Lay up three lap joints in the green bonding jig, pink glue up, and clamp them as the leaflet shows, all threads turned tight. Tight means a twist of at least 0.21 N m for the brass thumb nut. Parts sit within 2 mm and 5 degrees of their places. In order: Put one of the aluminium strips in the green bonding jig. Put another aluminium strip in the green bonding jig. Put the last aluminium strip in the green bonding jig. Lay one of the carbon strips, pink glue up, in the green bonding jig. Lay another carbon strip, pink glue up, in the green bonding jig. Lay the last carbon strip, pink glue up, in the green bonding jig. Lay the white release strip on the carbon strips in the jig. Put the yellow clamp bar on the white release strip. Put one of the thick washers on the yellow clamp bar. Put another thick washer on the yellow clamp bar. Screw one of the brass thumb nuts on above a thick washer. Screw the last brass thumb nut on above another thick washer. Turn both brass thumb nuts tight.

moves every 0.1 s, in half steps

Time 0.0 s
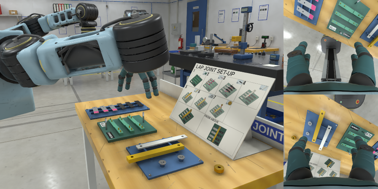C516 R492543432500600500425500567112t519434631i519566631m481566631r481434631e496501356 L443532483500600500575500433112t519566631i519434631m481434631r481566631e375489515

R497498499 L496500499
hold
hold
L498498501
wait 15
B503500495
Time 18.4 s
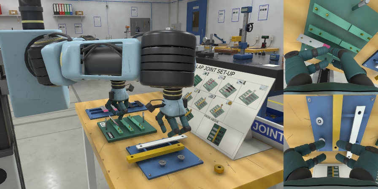C516 R520580418500600500460500592022t519481609i519519609m481519609r481481609e507508345 L471587479499600501572501431000t501500633i519487606m481487606r481512605e428513539

L504514480499510498500
L499508492
L498502501499500498500
hold
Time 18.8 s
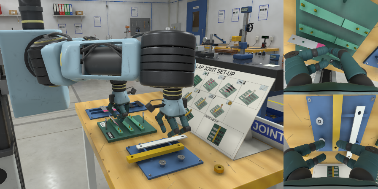C516 R520580418500600500460500592022t519481609i519519609m481519609r481481609e507508345 L472588476500600500569500427000t501500633i519487606m481487606r481512605e430514537

hold
hold
L494508500
L490516501
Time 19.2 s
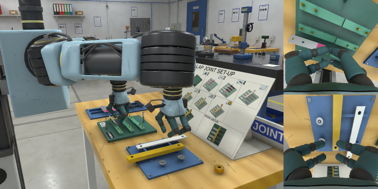C516 R520580418500600500460500592022t519481609i519519609m481519609r481481609e507508345 L472589477500600500569500427000t501500633i519487606m481487606r481512605e430514537

L488522502
L488524502
L490522501
L492518502
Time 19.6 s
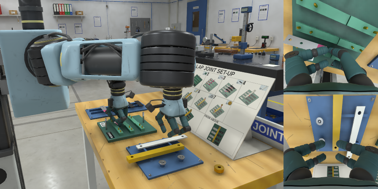C516 R520580418500600500460500592022t519481609i519519609m481519609r481481609e507508345 L470593477500600500569500427000t501500633i519487606m481487606r481512605e429516538

L494512506
L494506508
L492506513
L491506518
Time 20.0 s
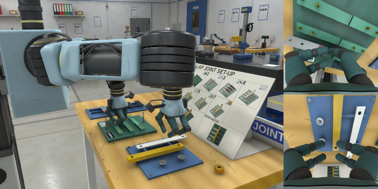C516 R520580418500600500460500592022t519481609i519519609m481519609r481481609e507508345 L470594478500600500569500427000t501500633i519487606m481487606r481512605e428517538

L492506521t500499499
L492506521
L492506521
L492504521
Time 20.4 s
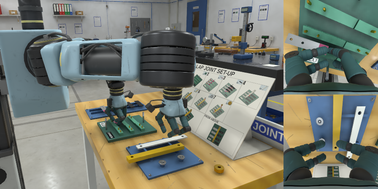C516 R520580418500600500460500592022t519481609i519519609m481519609r481481609e507508345 L469594481500600500569500427000t501499632i519487606m481487606r481512605e426516540

L493504519
L495504516
hold
hold
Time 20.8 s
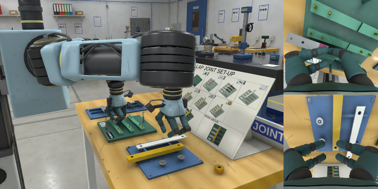C516 R520580418500600500460500592022t519481609i519519609m481519609r481481609e507508345 L468594483500600500569500427000t501499632i519487606m481487606r481512605e423516541

hold
L497502503
L497500503
L495500506
L497500509t500500501
L495500512
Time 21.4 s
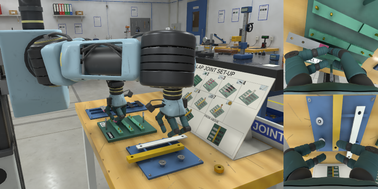C516 R520580418500600500460500592022t519481609i519519609m481519609r481481609e507508345 L468594484500600500569500427000t501500632i519487606m481487606r481512605e423516542

L496500514
L496500514
L497500511t500501500
Lt501500500
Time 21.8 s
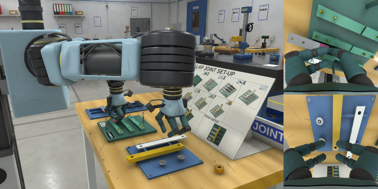C516 R520580418500600500460500592022t519481609i519519609m481519609r481481609e507508345 L468594486500600500569500427000t501500633i519487606m481487606r481512605e421516543

Lt500501500
hold
Lt501500500
hold
L498500501
L499500503
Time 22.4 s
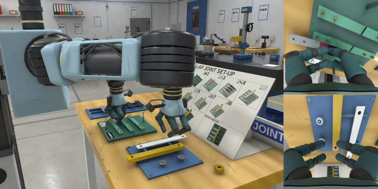C516 R520580418500600500460500592022t519481609i519519609m481519609r481481609e507508345 L468594487500600500569500427000t502500632i519487606m481487606r481512605e421516543

L499500504
L499500504t499500500
L501500504
hold
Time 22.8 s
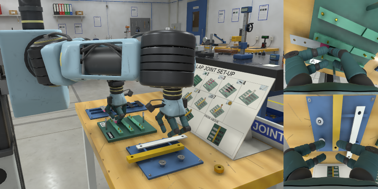C516 R520580418500600500460500592022t519481609i519519609m481519609r481481609e507508345 L468594487500600500569500427000t501500632i519487606m481487606r481512605e421516543

hold
L498500501
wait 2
L498488501
L498472501
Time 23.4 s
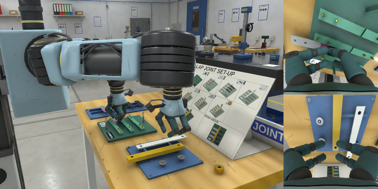C516 R520580418500600500460500592022t519481609i519519609m481519609r481481609e507508345 L468593487500600500569500427000t501500632i519487606m481487606r481512605e421515543

L498446501
L497430499
L497432499
L497448499e496472501
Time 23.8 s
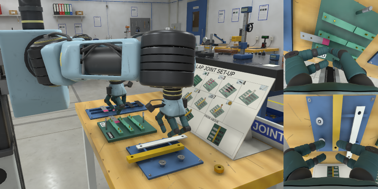C516 R520580418500600500460500592022t519481609i519519609m481519609r481481609e507508345 L468582487500600500569500427000t501500632i519487606m481487606r481512605e419511544

L498472501
hold
hold
hold
Lt501503501i500498503m500498503r500502503
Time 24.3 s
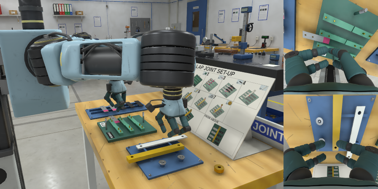C516 R520580418500600500460500592022t519481609i519519609m481519609r481481609e507508345 L468580488500600500569500427000t501500632i519487606m481487606r481512605e419509544

Lt505514504i500488515m500488515r500512515
Lt509540506i500469525m500468525r500532525
Lt513554500i500457522m500457522r500544522
Lt511546496i500462512m500462512r500538512
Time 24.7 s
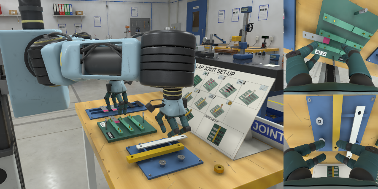C516 R520580418500600500460500592022t519481609i519519609m481519609r481481609e507508345 L468580488500600500569500427058t510536639i519461629m481461629r481539629e419509544

Lt508529493
Lt505514495r500510500
Li500493499m500493499r500508499
Lt501503499i500495499m500495499
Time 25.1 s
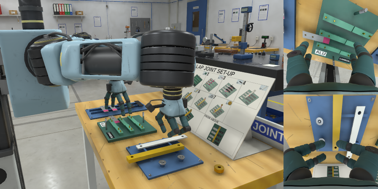C516 R520580418500600500460500592022t519481609i519519609m481519609r481481609e507508345 L468580487500600500569500427112t518565631i519436631m481436632r481564631e419509544

L498494501t500489499i500511499m500510499r500489499
L498486501i500512500m500511500r500488500
L495476506500490500500t500489500i500511500m500511500r500489500
L490466514500472500500t500489500i500511500m500510500r500490500
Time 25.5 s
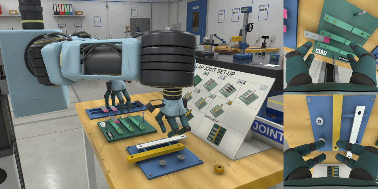C516 R520580418500600500460500592022t519481609i519519609m481519609r481481609e507508345 L468577488500600500571500430090t518553631i519447631m481447632r481553631e418508544

L483468524500452500500t500488496i500511497m500510499r500489498
L478480536500438500500t500489492i500511493m500510495r500489494
L474492544500432500500t500484483i500513485m500511488r500488487
L473500546500430500500t500485484i500515483m500517482r500484483
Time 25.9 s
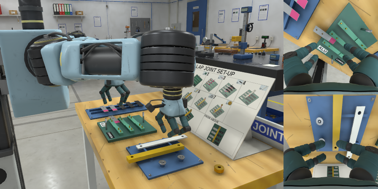C516 R520580418500600500460500592022t519481609i519519609m481519609r481481609e507508345 L464574495500600500592500460055t518534619i519463622m481460625r481538624e411507547

L474508544500428500500t500488488i500513486m500514485r500487485
L475514541500428500500t500491493i500510490m500511488r500490489
L478522536500428500500t500498497i500508494m500508492r500492493e464506505
L481530531500428500500t500498498i500502497m500506496r500497497
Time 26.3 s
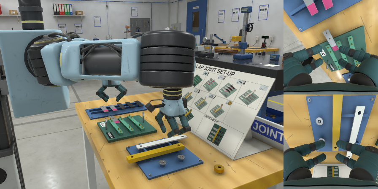C516 R520580418500600500460500592022t519481609i519519609m481519609r481481609e507508345 L461576501501600499600499499034t518524610i519475610m481474611r481526611e402509549

L485542526501428502500t500498499i500503498m500502498r500497498
L489552518501428502500t500499499i500501499r500499499
L493564511500440500500t500497498i500505498m500503498r500496498
L495572504500462500500t500499499i500501499m500502499r500498499
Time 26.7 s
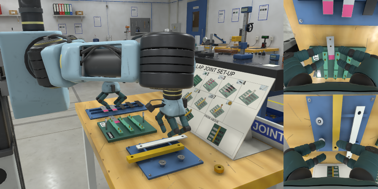C516 R520580418500600500460500592022t519481609i519519609m481519609r481481609e507509345 L459586505500600499590500544028t518522608i519478608m481477608r481522608e399512550

L496570501t500498499i500503498m500504498r500496498
L497558499502496499500t500501501i500500501m500500501r500500501
L497540499t500500501i500499501
L497524499
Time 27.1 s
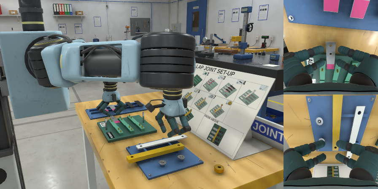C516 R520580418500600500460500592022t519481609i519519609m481519609r481481609e507509345 L459596505500600500588500547028t518522609i519478608m481478609r481522609e401516549

Li500499501
L500504500
hold
hold
hold
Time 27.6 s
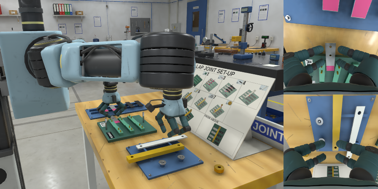C516 R520580418500600500460500592022t519481609i519519609m481519609r481481609e507509345 L459597505500600500588500547028t518522609i519478609m481478609r481522609e401517549

L497504499
L497510499
L498514501
L498514501t500494500i500506500m500506500r500494500
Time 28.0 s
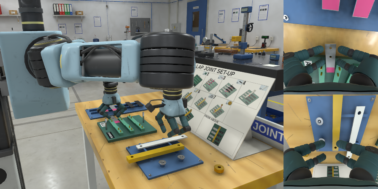C516 R520580418500600500460500592022t519481609i519519609m481519609r481481609e507509345 L459599505500600500588500547028t518522609i519478609m481478609r481522609e402518549

L498510501t500496500i500503499m500503499r500497499
L497506499t500498499i500504498m500504498r500496498
Lt500495500i500505500m500505500r500495500
L497502499
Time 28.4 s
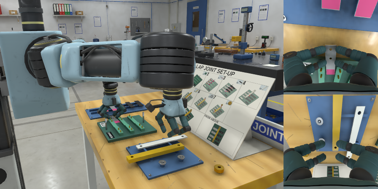C516 R520580418500600500460500592022t519481609i519519609m481519609r481481609e507509345 L459600505500600500588500547016t518516608i519483608m481483608r481516608e402518549

Li500504501m500501501r500499501
Lt500502500i500504500m500498500r500502500
Lt500499499i500502499m500502499r500498499
Lt500497498i500504497m500504498r500495498
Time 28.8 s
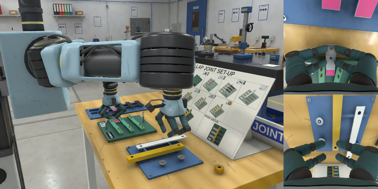C516 R520580418500600500460500592022t519481609i519519609m481519609r481481609e507509345 L459600505500600500588500547014t518516609i519485609m481484608r481516608e402518549

Li500503497
Lr500496499
Lt500496498i500504497
L498502501i500505497m500504499r500496499
L498498501t500496497i500506495m500505498r500495498
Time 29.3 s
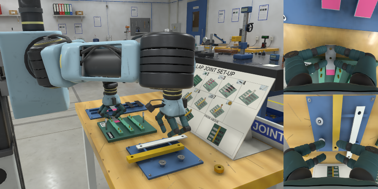C516 R520580418500600500460500592022t519481609i519519609m481519609r481481609e507509345 L459600505500600500588500547014t518515609i519485609m481484608r481515608e402518549

L498492501e504492499
L498478501e502486499
L499466498
L499454490502502499500
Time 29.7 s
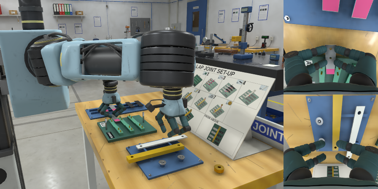C516 R520580418500600500460500592022t519481609i519519609m481519609r481481609e507508345 L459597505500600500588500547014t519515609i519485609m481484608r481515608e401516549

L498450475503504501500
L502462447508506504500
L503478424511510507500
L504500425511510507500
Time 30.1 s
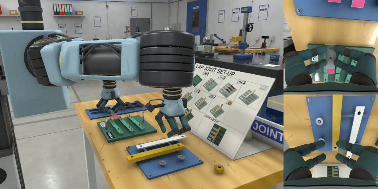C516 R520580418500600500460500592022t519481609i519519609m481519609r481481609e507508345 L459591500499600503589500545014t519515609i519485609m481485608r481515608e408514548

L502516447
L500520473
L497516490500502500500
L496510499
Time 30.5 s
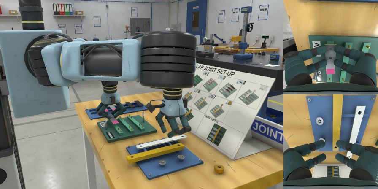C516 R520580418500600500460500592022t519481609i519519609m481519609r481481609e507508345 L459593491496600507591500541014t519515609i519485609m481485608r481515608e416516545

L498506501500500500500
L498504501
hold
hold
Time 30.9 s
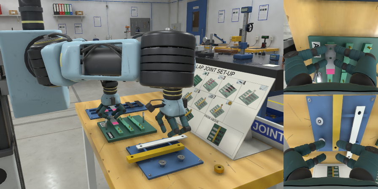C516 R520580418500600500460500592022t519481609i519519609m481519609r481481609e507508345 L459594491496600507591500541014t519515609i519485609m481485608r481515608e416517545

hold
L497500499497502497500
L497502499492502494500
L497504499492502494500
L498504501
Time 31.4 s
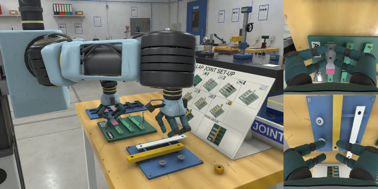C516 R520580418500600500460500592022t519481609i519519609m481519609r481481609e507508345 L459594491498600504591500541014t519515609i519485609m481485608r481515608e414517546

L500506500
L500508500
L499510498
L497510499
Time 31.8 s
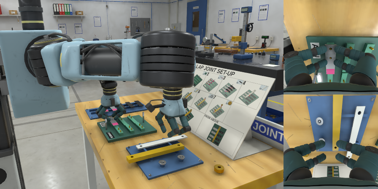C516 R520580418500600500460500592022t519481609i519519609m481519609r481481609e507508345 L459596491499600503592500540014t519515609i519485609m481485608r481515608e414518546

L497508499
L498504501e504496499
L498502501
hold
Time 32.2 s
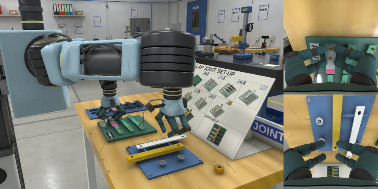C516 R520580418500600500460500592022t519481609i519519609m481519609r481481609e507508345 L459597491499600503592500540014t519515609i519485609m481485608r481515608e414518546

hold
Lt500497498i500506496m500504498r500496498
Lt500499500i500502499m500501500r500499500
Lt500501500i500499500m500499500r500501500
Lt500503500i500497500m500497500r500503500
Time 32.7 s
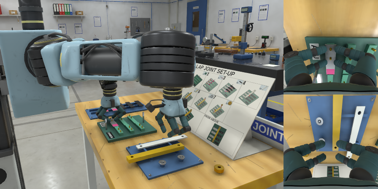C516 R520580418500600500460500592022t519481609i519519609m481519609r481481609e507508345 L459597491499600503592500540015t519515609i519484609m481484608r481515609e414518546

hold
Li500498500m500498500
L498496501t500505500i500496500m500496500r500505500
L498484501i500496500
L495472506
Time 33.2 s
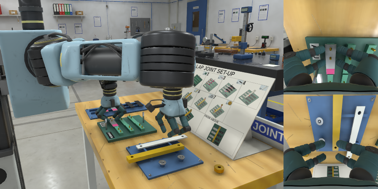C516 R520580418500600500460500592022t519481609i519519609m481519609r481481609e507508345 L459596491499600503592500540025t518521609i519480609m481480609r481520609e414517546

L484466536
L471470574
L457482610497500499500
L447492630
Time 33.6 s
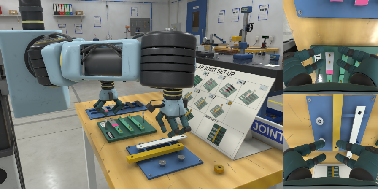C516 R520580418500600500460500592022t519481609i519519609m481519609r481481609e507508345 L456591502500600502591499540028t518522609i519478609m481479609r481522609e401514549

L444498642
L443500644498500501500
L445500639
L451502629
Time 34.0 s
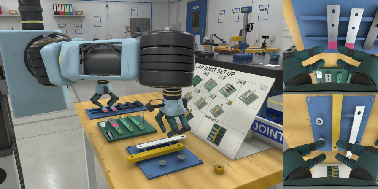C516 R520580418500600500460500592022t519481609i519519609m481519609r481481609e507508345 L446591527500600500592500540028t518522609i519478609m481479609r481522609e376514549

L462512598
L476524562
L488524529
L497516509502500499500
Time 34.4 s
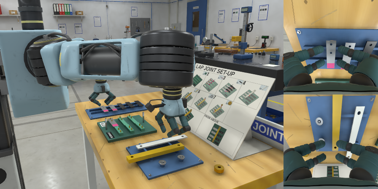C516 R520580418500600500460500592022t519481609i519519609m481519609r481481609e507508345 L441594540500600500591500540028t518522609i519478609m481479609r481522609e369514547

L498508501
hold
hold
hold
